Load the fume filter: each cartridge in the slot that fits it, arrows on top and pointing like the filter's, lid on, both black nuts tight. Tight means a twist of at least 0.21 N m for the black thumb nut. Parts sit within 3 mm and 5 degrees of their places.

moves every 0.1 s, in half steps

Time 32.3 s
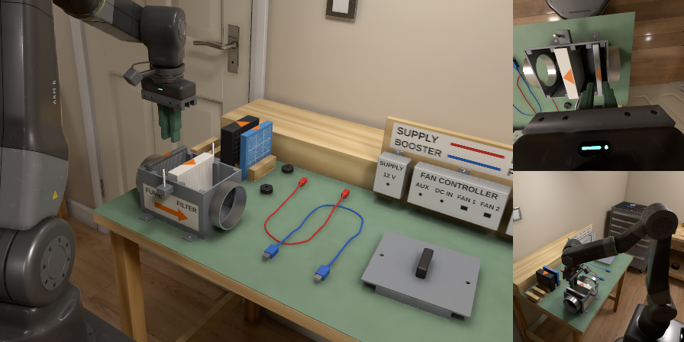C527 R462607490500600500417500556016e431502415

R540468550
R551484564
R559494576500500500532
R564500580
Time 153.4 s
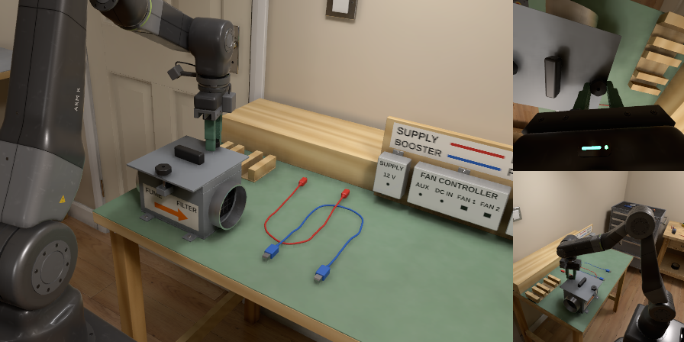C527 R483614494500600500531500595029e442508426

R498498501502594499500
R498498501502600499500
R499498503502602499500
R499498503502604499500
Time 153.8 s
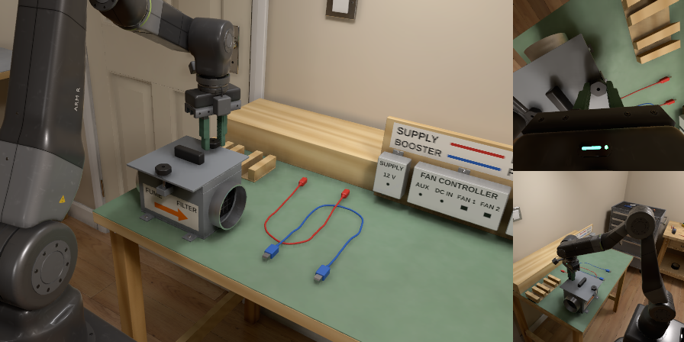C527 R483614493500600500586500551029e442508426

R499498503502604499500
R499498503502602499500
R501498504502602499500
R502498503502602499500
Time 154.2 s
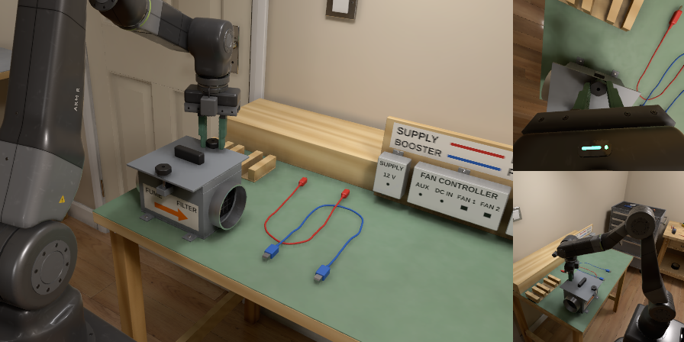C527 R483614493500600500597500476029e441508426

R502498503502602499500
R502498503502604499500
R502498503502604499500
R504498502502602499500
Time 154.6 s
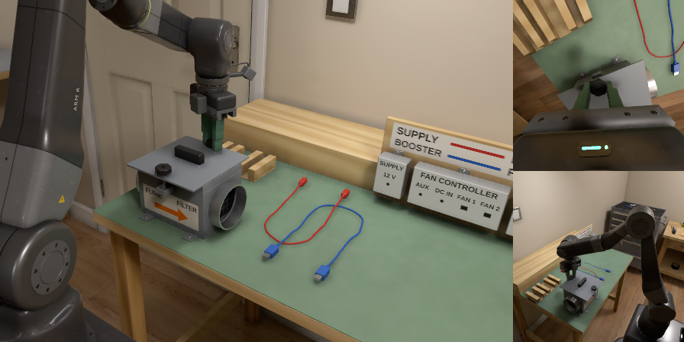C527 R483614494500600500553500415029e441508426

R504498502502602499500
R504498502502604499500
R503498501502600499500
R503498501500586500500
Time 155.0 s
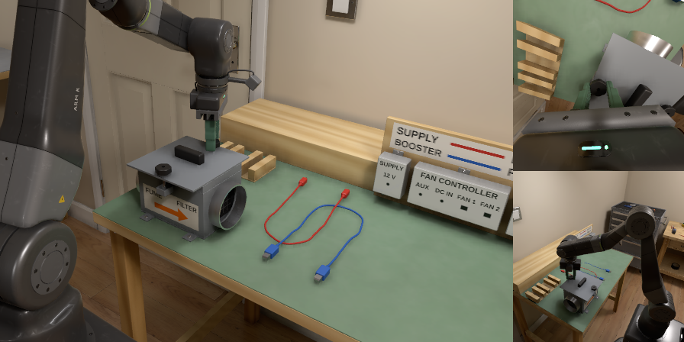C527 R483614494500600500480500402029e441508426

R503498501500568500500
R504498499502540499500
hold
hold
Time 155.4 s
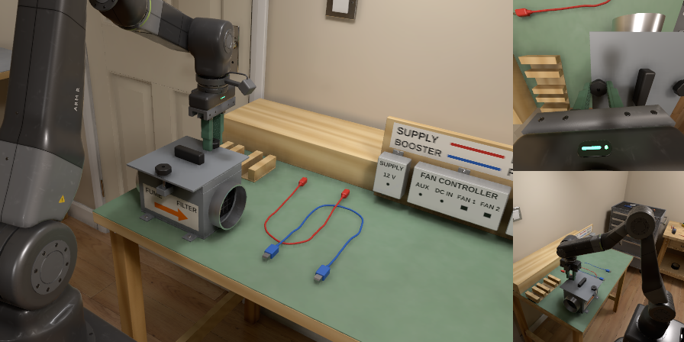C527 R483614494500600500452500412029e442508426

R503498501499504498512
hold
hold
hold
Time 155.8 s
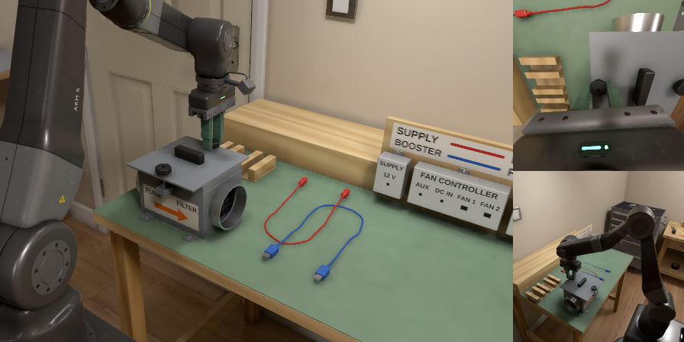C527 R483614494500600500451500413029e442508427

hold
R501498497
hold
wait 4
R498498497
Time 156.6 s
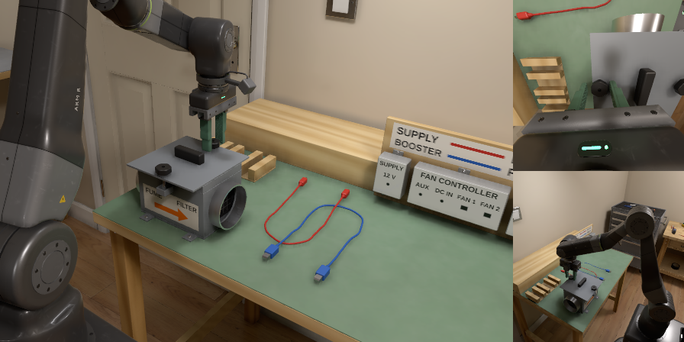C527 R483614494500600500451500413041e442508426

hold
hold
hold
R499492498
R498482497
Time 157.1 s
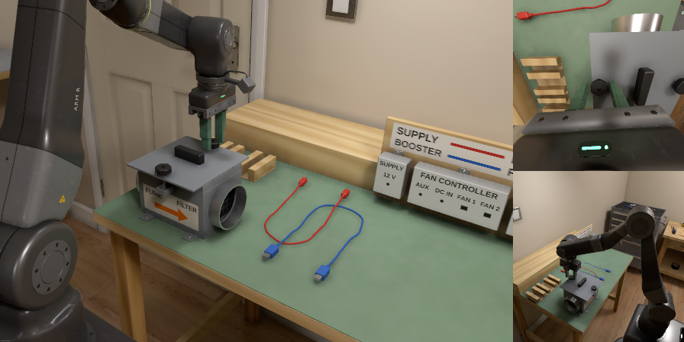C527 R483613494500600500451500413041e441508426

R498468497
R498456494502500499500
R494448487505500497500
R486440478509500496500
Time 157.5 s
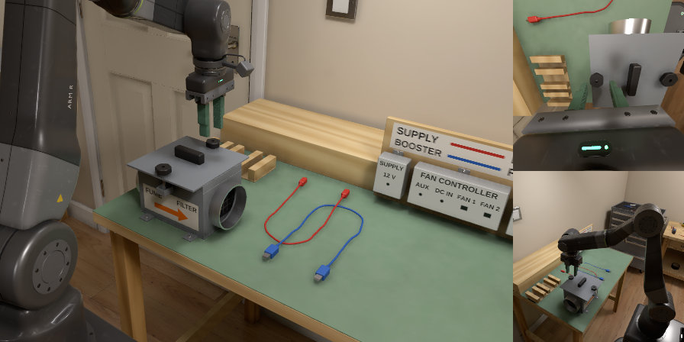C527 R482603492502600502451503413041e439505420

R477440465512500492500
R471446452515500490500
R464452445520500487500
R462458441522500486500
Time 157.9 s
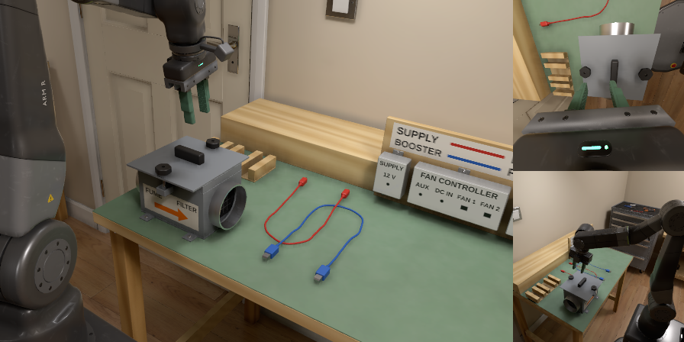C527 R475592482510598516451519415041e431499400

R465466446518500488500
R474476457513500491500
R481484472510500493500
R489488483507500496500
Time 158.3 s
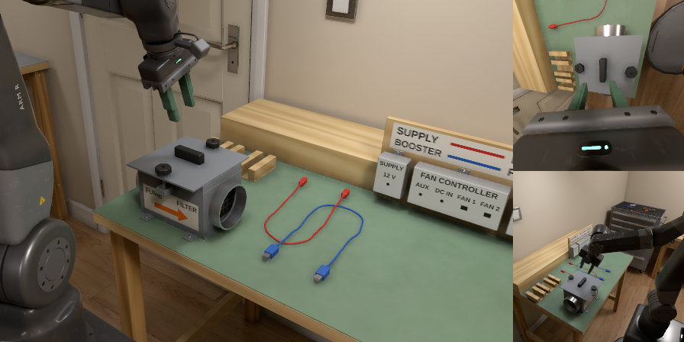C527 R470587474517595525453531417041e425497381

R495494492
hold
hold
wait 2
R501500502
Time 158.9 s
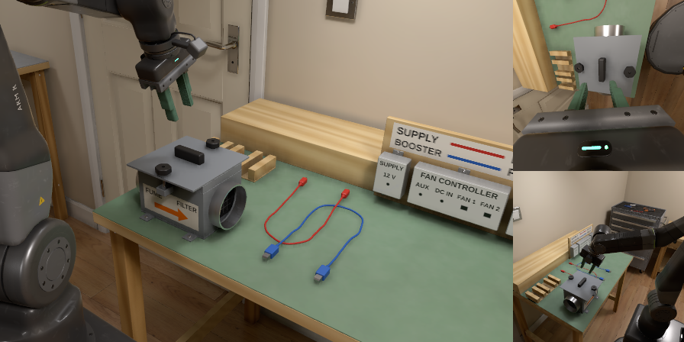C527 R469587473517595526453531417041e425497379

hold
hold
hold
hold
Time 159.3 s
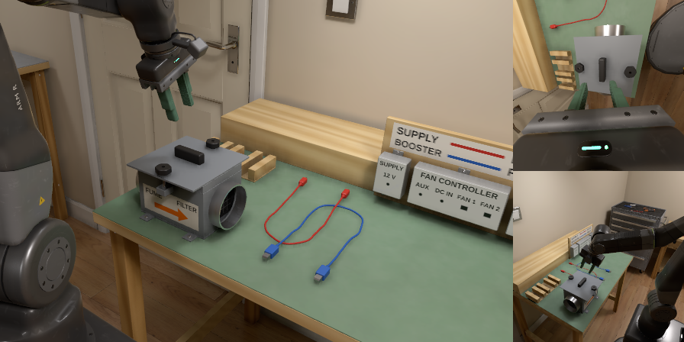C527 R469587473517595526453531417041e425497380

hold
hold
hold
hold
